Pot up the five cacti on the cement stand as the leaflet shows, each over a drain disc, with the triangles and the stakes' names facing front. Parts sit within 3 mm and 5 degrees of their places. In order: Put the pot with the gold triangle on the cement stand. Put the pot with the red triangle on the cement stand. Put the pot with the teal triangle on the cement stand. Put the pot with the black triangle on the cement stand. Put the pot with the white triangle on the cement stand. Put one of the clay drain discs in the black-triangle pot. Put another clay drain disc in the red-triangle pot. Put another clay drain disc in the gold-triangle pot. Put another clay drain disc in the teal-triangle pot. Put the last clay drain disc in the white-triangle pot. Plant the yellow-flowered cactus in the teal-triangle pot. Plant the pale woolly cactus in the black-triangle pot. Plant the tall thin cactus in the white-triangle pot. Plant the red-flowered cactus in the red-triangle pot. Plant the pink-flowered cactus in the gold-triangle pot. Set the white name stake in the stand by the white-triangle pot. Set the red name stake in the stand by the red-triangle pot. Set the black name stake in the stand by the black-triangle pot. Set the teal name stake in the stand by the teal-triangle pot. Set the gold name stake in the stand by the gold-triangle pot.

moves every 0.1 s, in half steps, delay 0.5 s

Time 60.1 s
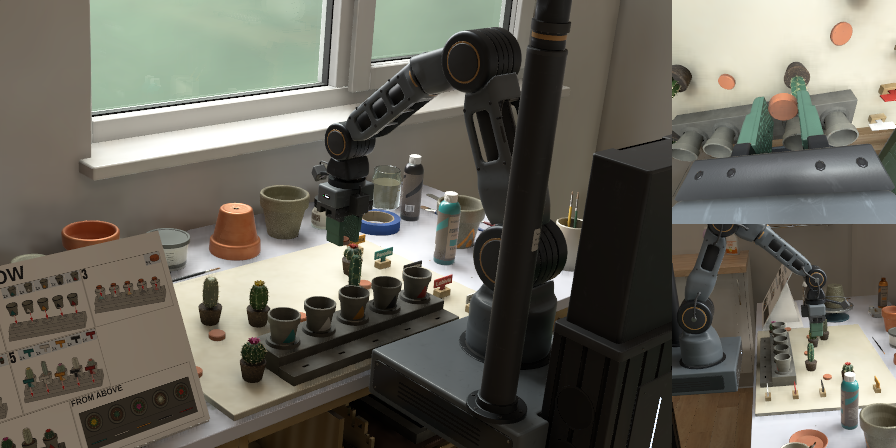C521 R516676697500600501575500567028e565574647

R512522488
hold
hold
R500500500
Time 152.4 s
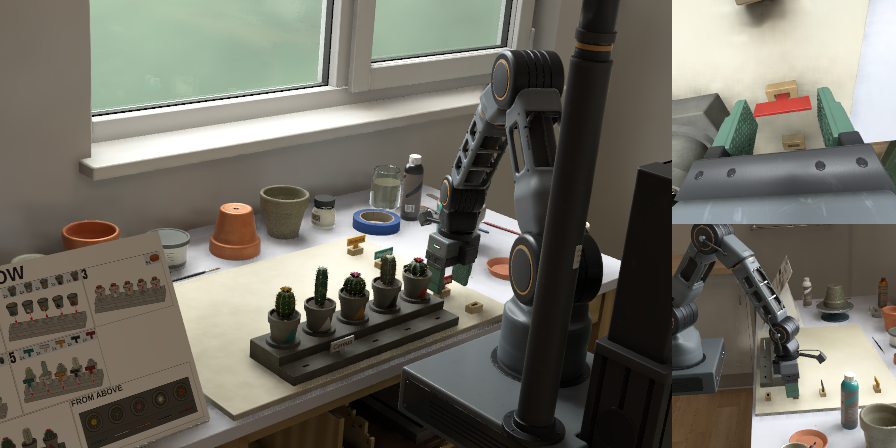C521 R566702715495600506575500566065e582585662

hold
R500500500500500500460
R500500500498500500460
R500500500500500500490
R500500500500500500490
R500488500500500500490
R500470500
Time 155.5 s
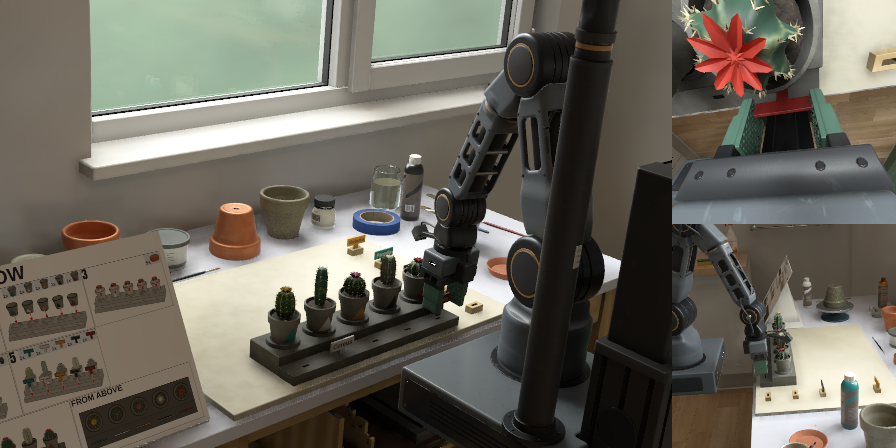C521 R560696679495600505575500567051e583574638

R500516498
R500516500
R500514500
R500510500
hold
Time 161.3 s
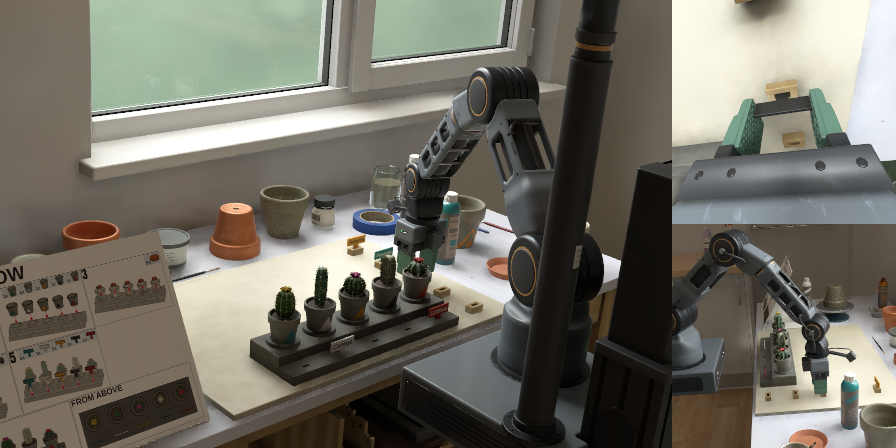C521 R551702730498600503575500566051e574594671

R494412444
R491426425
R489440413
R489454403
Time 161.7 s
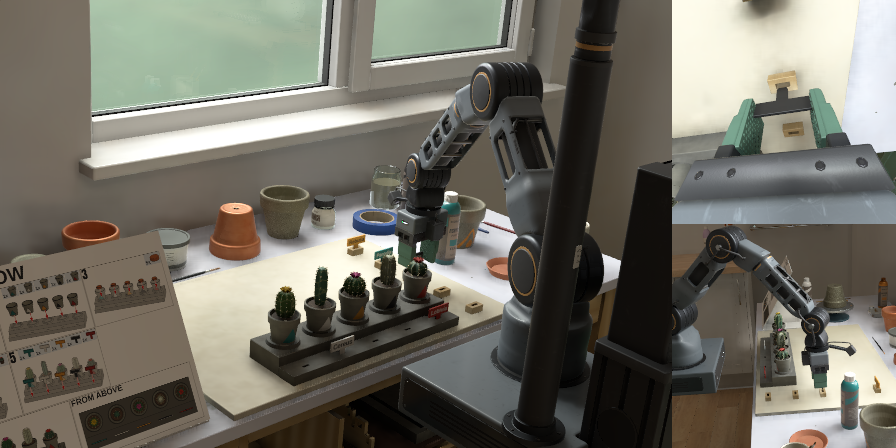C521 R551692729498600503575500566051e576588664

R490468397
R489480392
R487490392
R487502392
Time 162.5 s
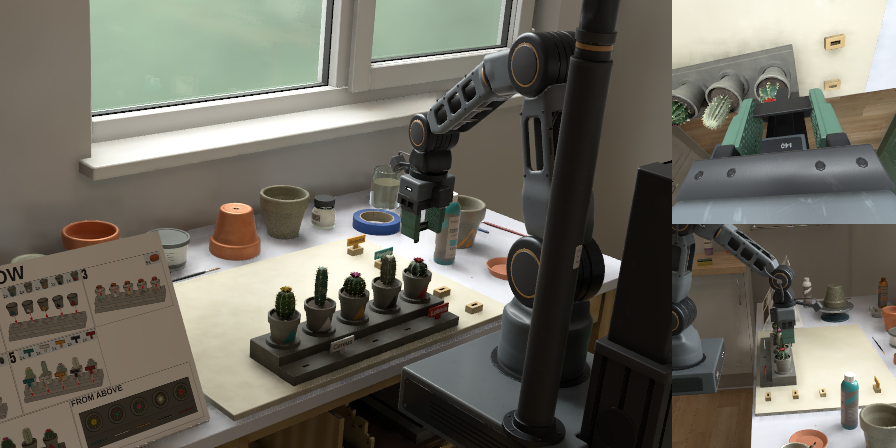C521 R548668694498600504575499566051e586571629

R497594463
R498582479
R497560491500498502500
R501536496
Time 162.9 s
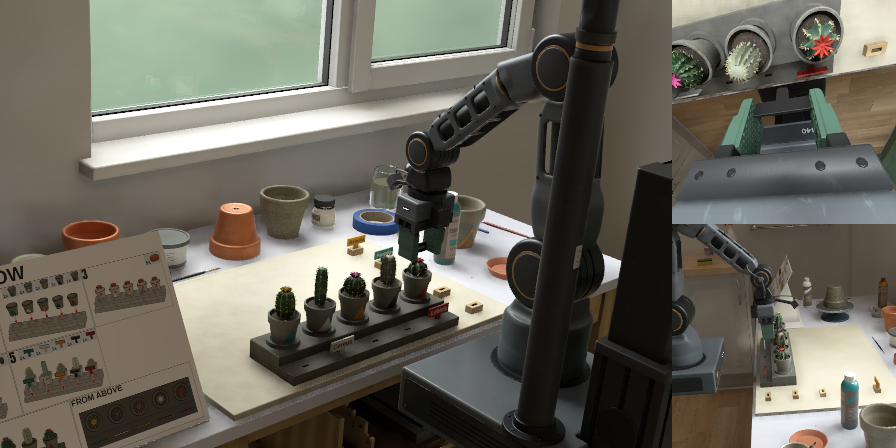C521 R546674672498600504575499566051e589570622

R500514500500500500500
hold
hold
hold
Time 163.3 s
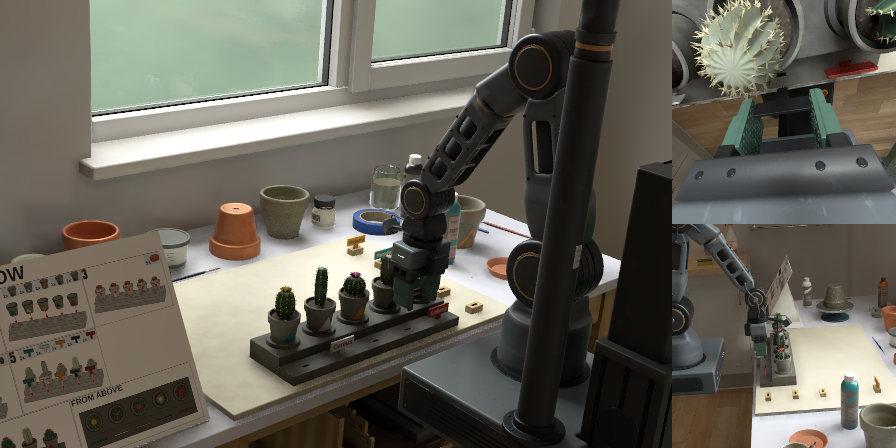C521 R545690666498600503575500566051e582572629

R500502500
R500506502
R500508502
R500508500
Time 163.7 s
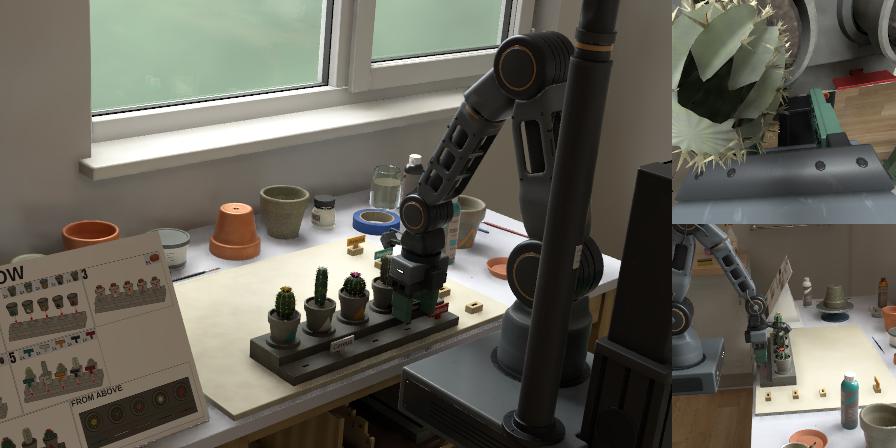C521 R545695665498600503575500566051e578573633

hold
hold
hold
R500504500
R500512500
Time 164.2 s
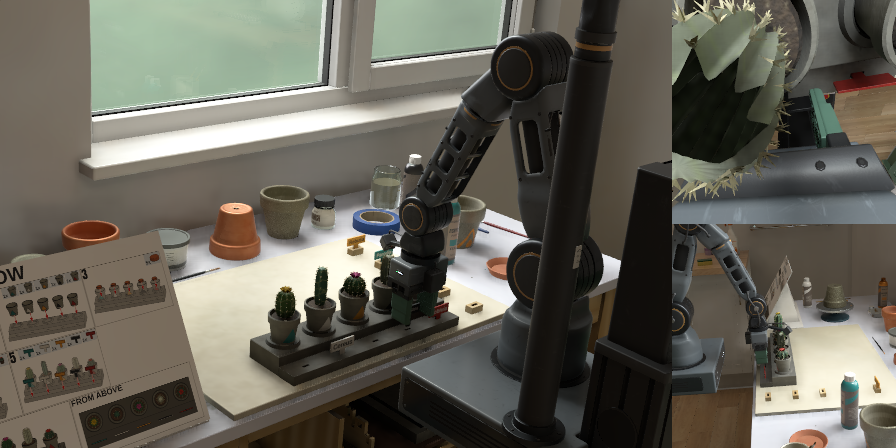C521 R545696666498600503575500566051e577574634

R500516500
R500516500
R500512500
R500510500
hold
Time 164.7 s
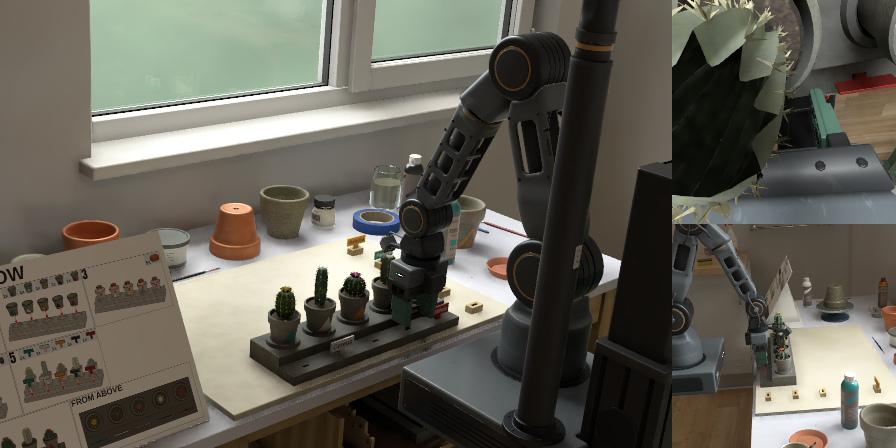C521 R545697665498600503575500566051e577574634

hold
hold
R500500500500498500510
hold
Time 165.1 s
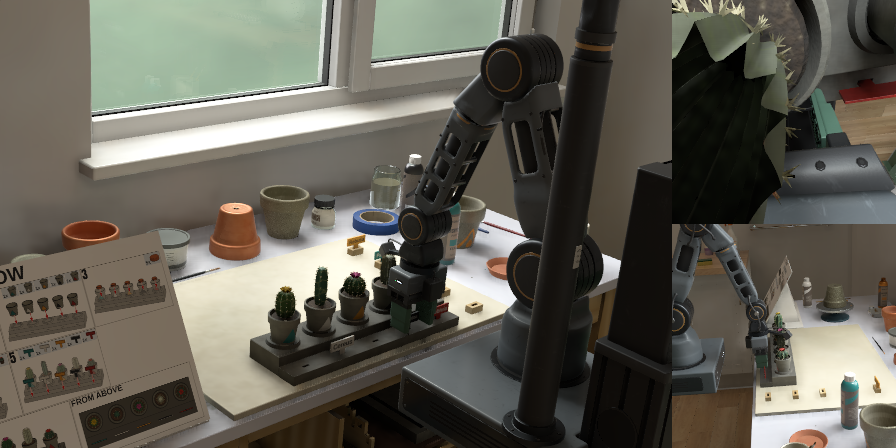C521 R545701665498600503575500566051e574575637

hold
hold
hold
hold
hold
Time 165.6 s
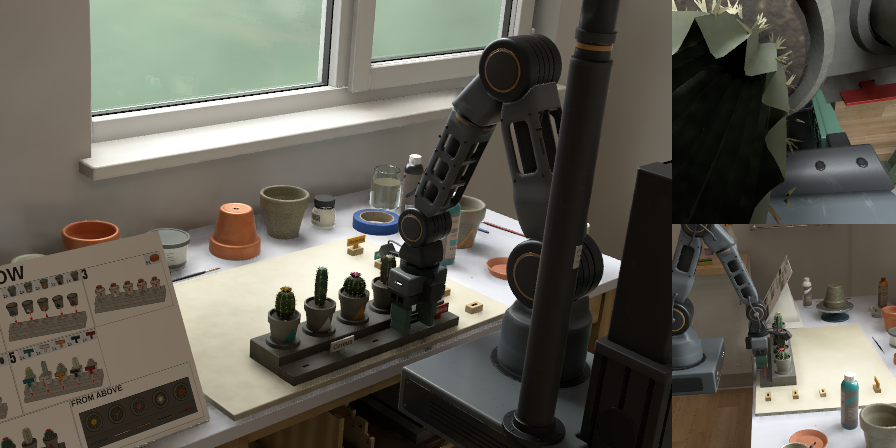C521 R545701665498600503574500567051e574575637

hold
hold
hold
hold
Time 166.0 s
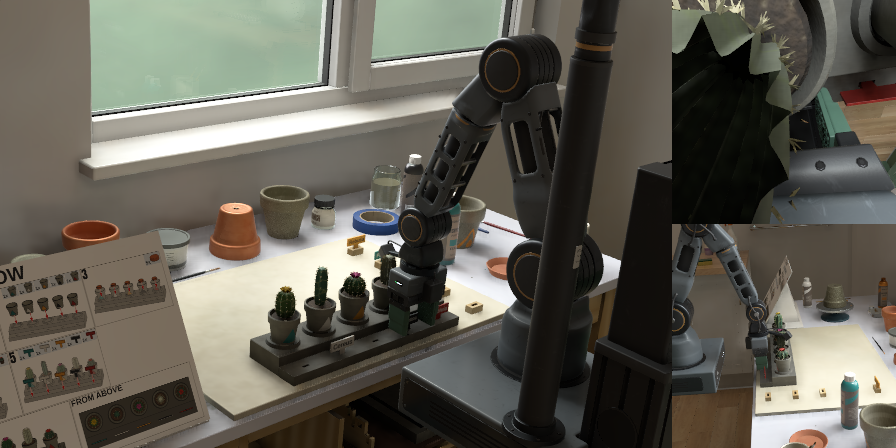C521 R545701665498600503574500567061e574575637

R500478500500500500504
R500454502
R501426506
R500408512
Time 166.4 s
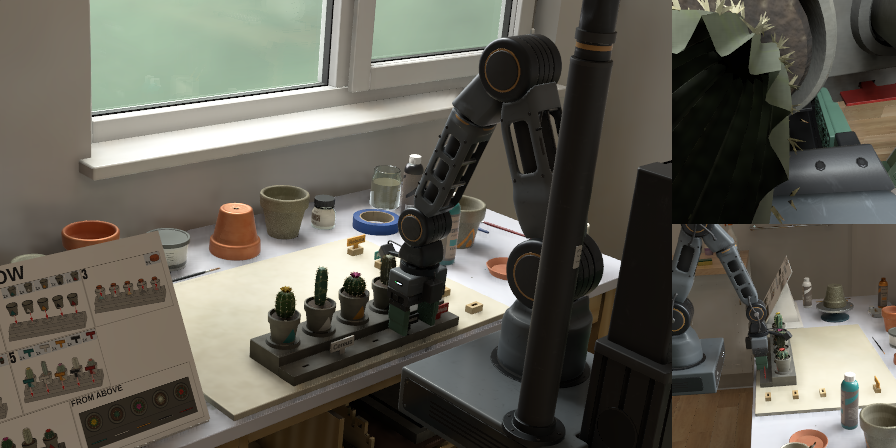C521 R545701665498600503574500567061e574575637

R498400522
R498400534
R497408550
R494422566500502500500
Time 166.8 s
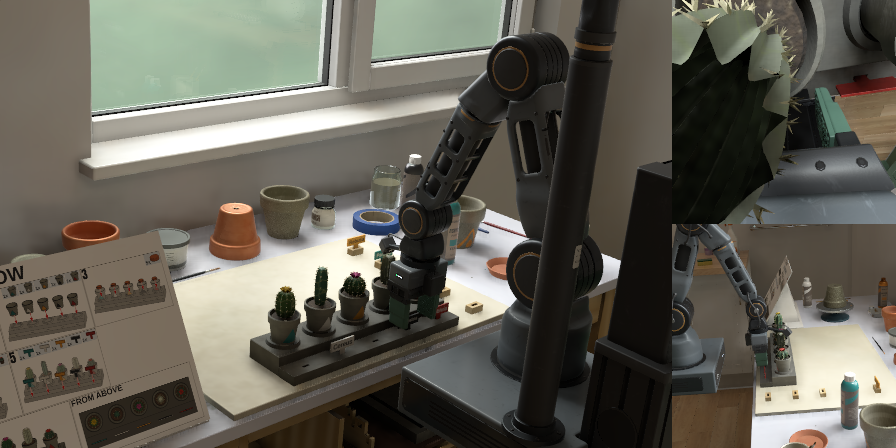C521 R545696665498600503574500567061e577573633

R492446586
R492470598
R493488606
R492498608
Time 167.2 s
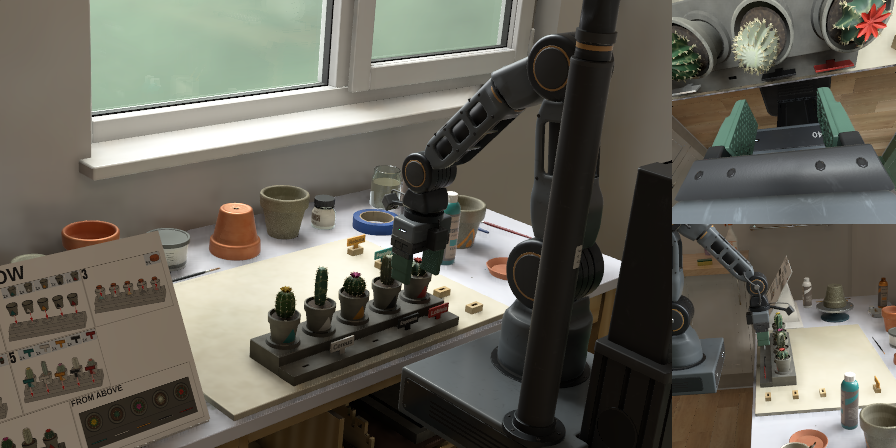C521 R545673671497600503574500567065e591570620

R492508608
R490516608
R491524606
R493532604
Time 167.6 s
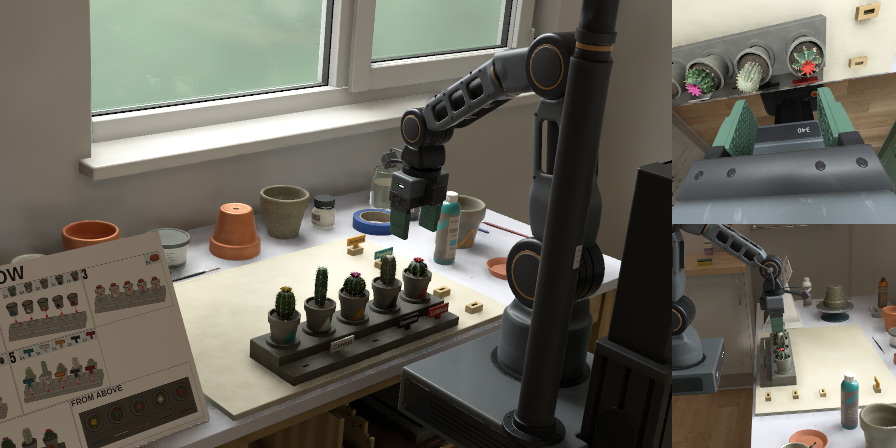C521 R543662690497600502575501567065e585572630

R492542600
R493552594
R494566586
R494576576
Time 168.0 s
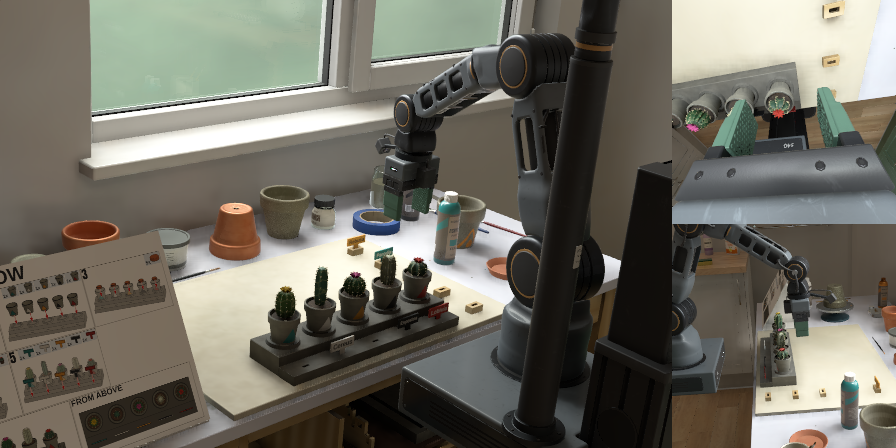C521 R541664713497600502575501567065e578578648

R495586560
R496586542
R498570522
R499548508
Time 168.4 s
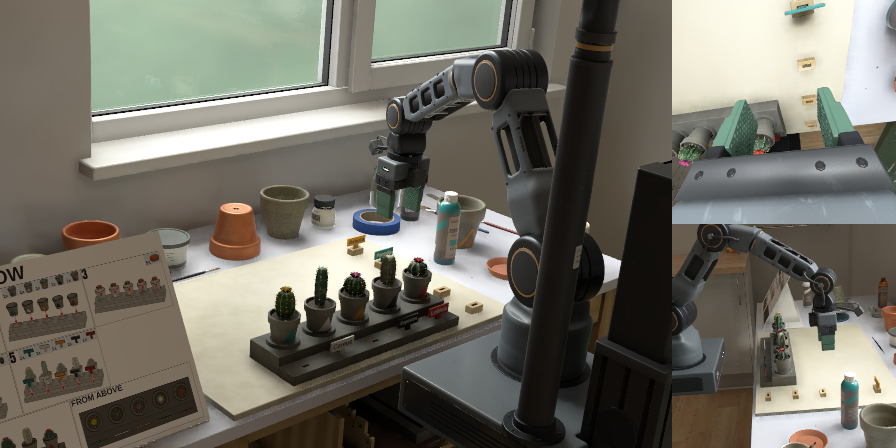C521 R539671732497600502575500567065e573587661

R500526502
R500510498500500500500
hold
hold
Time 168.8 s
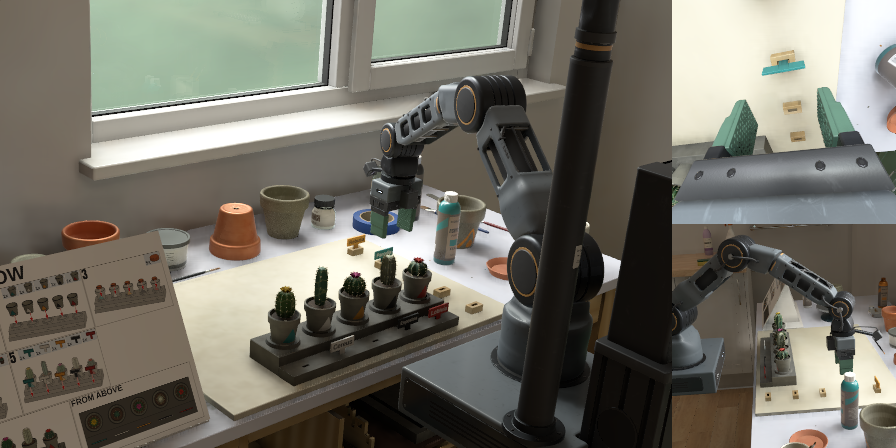C521 R538690746497600502575500566065e569602676

R496506501
R493516503
R493524503
R498528502
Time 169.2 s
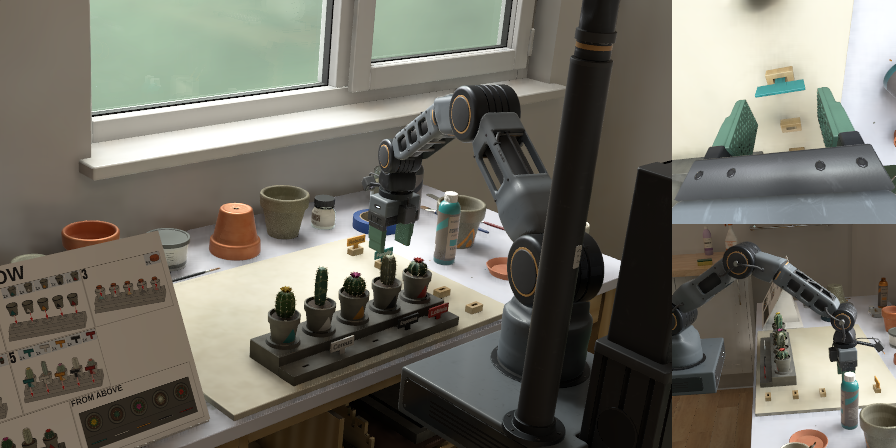C521 R538695746497600503575500566065e569604677

R500522500
R500516500
hold
hold
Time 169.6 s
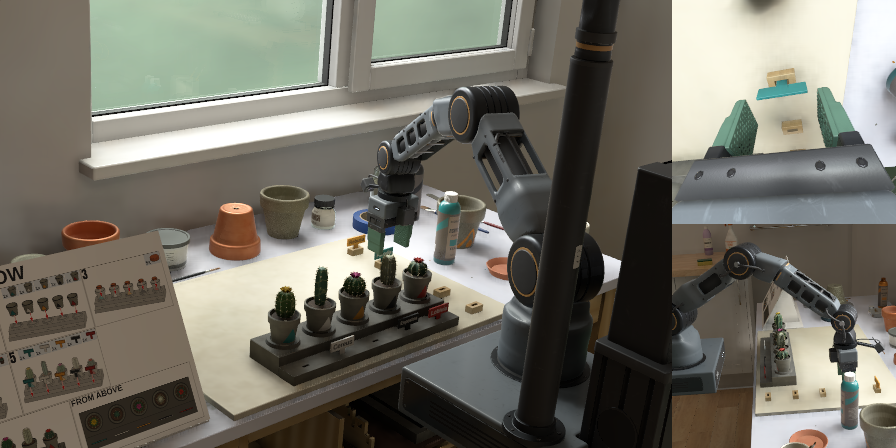C521 R537697746497600503575500566065e568606678

R500500500
hold
R500500500500500500460
R500500500500500500460
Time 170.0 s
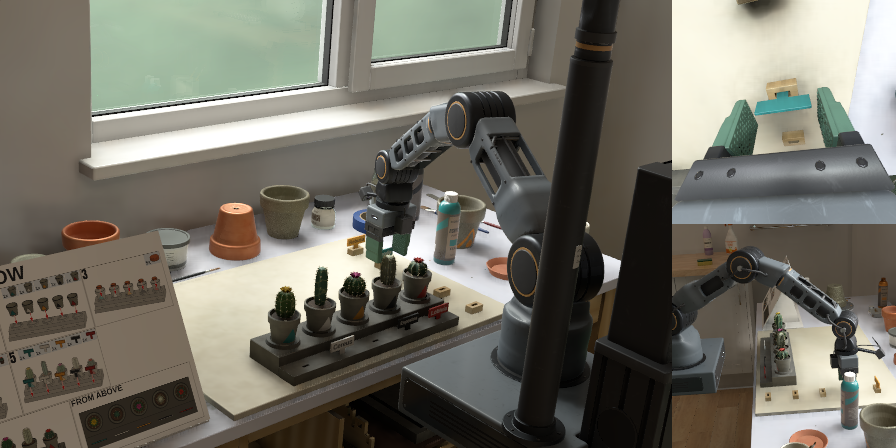C521 R537701746497600503575500566065e567608679

R500500500500500500460
hold
R500500500500500500460
R500500500500500500460
R500496500500500500490
R500478500500500500490
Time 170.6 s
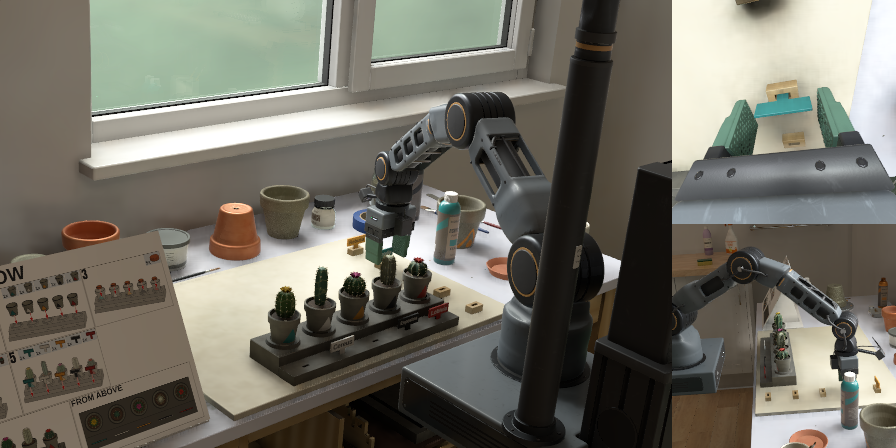C521 R537702746497600503575500566063e567608679

R500454498500500500490
R498426489
R492408478
R487404459
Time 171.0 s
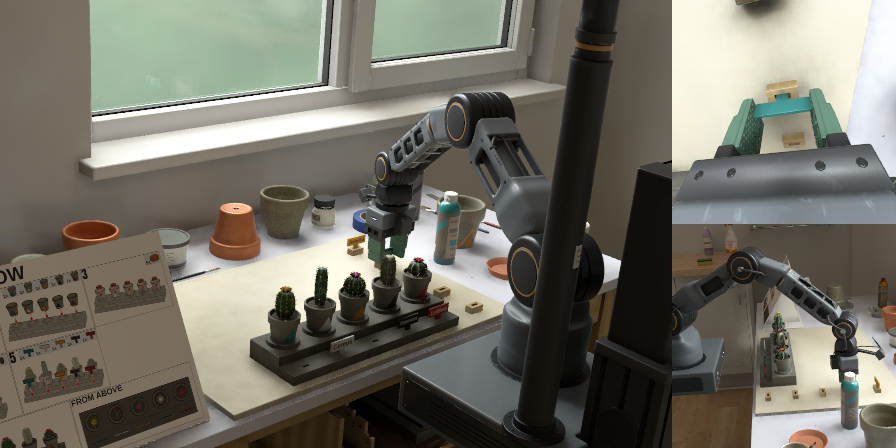C521 R537702746497600503575500566051e567608679

R482412442
R476422429
R474434420
R471444411
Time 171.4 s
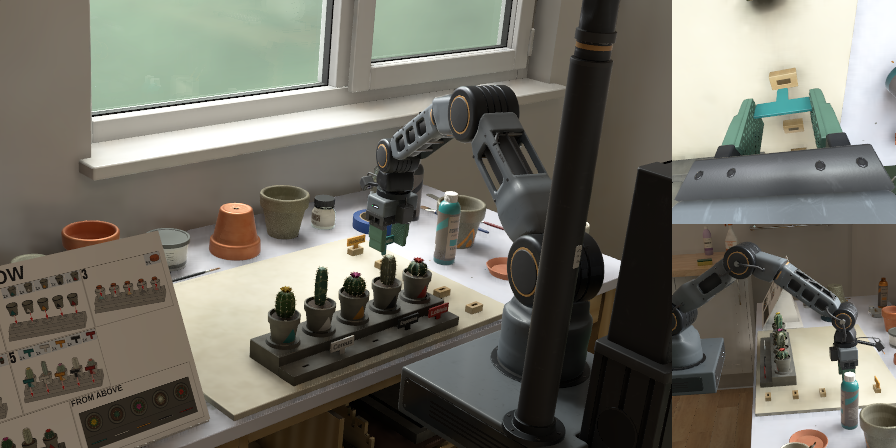C521 R537690745497600503575500566051e569600673

R470450407
R469458405
R469464401
R468472399
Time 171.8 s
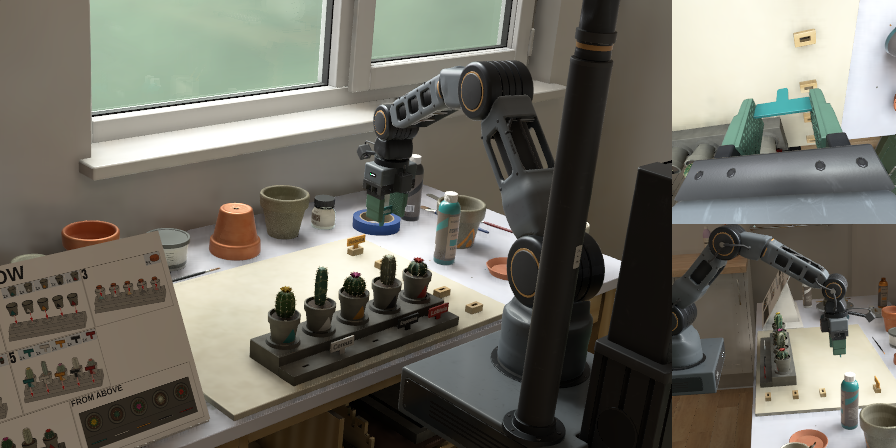C521 R532671732497600503575500567051e571587660

R468476399
R468482399
R466486396
R466492394
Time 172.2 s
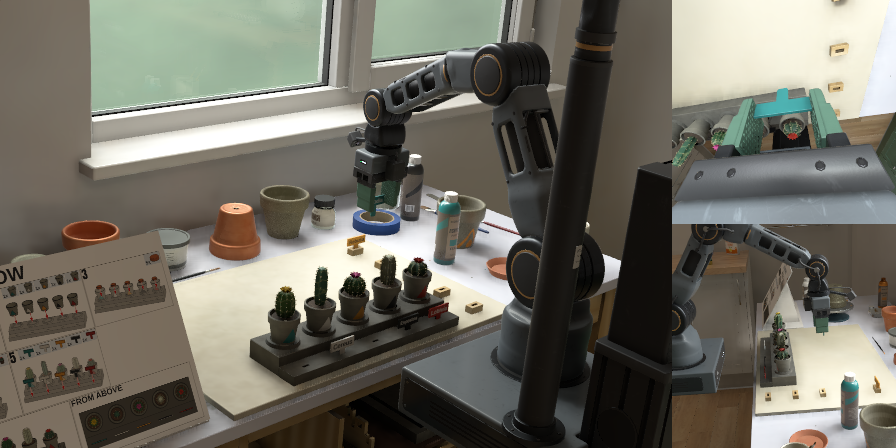C521 R526661711497600503575500566051e574578644

R466496394
R466498396
R464500396
R464504396500500500500
